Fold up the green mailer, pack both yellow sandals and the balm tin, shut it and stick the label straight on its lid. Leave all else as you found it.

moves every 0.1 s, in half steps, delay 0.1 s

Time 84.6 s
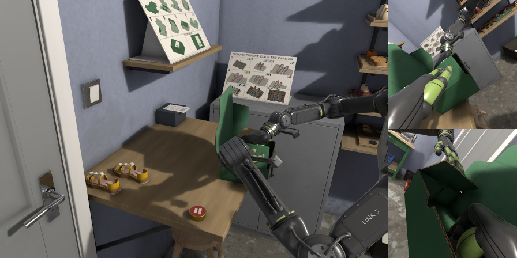C524 R552642500464591477424458450000t521544580i517551625m506544574r490541566l478539560e656607557 L542627453508596525468527409030t555396574i526357597m504345600r483355597l460377585e569620368

hold
L501502503497500501500
hold
hold
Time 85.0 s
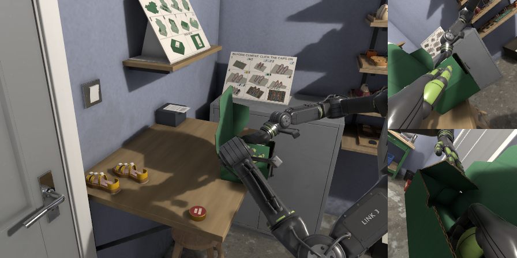C524 R552642500464591477424458450000t521544580i517551625m506544574r490541566l478539560e656607557 L542627453508596525468527409030t555396574i526357597m504345600r483355597l460377585e569620368

Ri498508501 L504502512485500505500m500503504
L507500519470500510500
L506498520464500513500
L506500518464500513500m501502502
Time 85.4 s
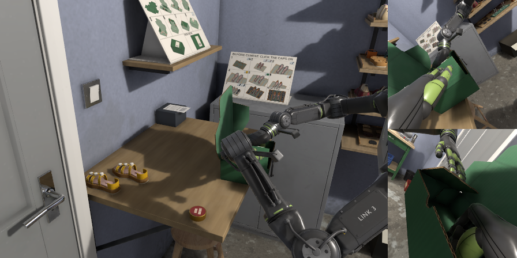C524 R552642500464591477424458450000t521544580i517551625m506544574r490541566l478539560e656607557 L543627454505599515468516407030t555396574i526357597m504346601r483355597l460377585e566618371

L505500515465502511500
L504498512465502511500m501501501
L504496512465500511500m501500500
L505496510464500513500
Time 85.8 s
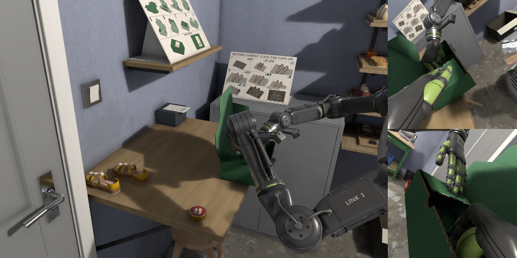C524 R552642500464591477424458450000t521544580i517551625m506544574r490541566l478539560e656607557 L543626456496599489467489406029t555396574i526357597m504348602r483355597l460377585e559611380

L504496509464500513500m501500501e478458540
L504496509465500511500m500500501e478452536
L504496509467500512500e481450535
L504496509467502512500e484450537
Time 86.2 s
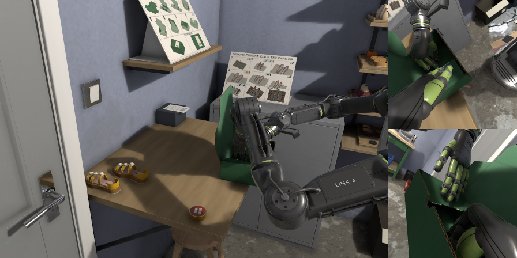C524 R552642500464591477424458450000t521544580i517551625m506544574r490541566l478539560e656607557 L544624457488593464470462413030t555396574i526357597m505346601r483355597l460377585e554602390

L504496509465502511500m500502502e487448541
L504496509464500513500e490448543
L504496509464500513500m500502503e494448548
L504496509465500511500e498452548
